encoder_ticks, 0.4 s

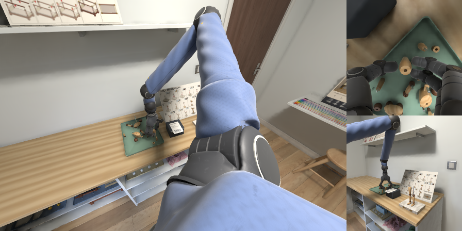R joints -46 125 11 121 -43 1 39, 567 -504 40, 1 0 -100, -18 98 0, 27, tips 0 -25 159, 15 24 160, -15 24 160. Torso joints 720. Base. Head -56 40. Camera 102 -79 726, 43 -63 -65, -83 -56 0
1524,3474,2168,3423,1553,2063,2495,27,0,-25,159,15,24,160,-15,24,160,720,0,0,2048,1409,2501

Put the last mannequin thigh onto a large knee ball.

1524,3474,2168,3423,1553,2063,2495,16,0,-22,159,15,18,160,-15,16,160,720,0,0,2048,1410,2501
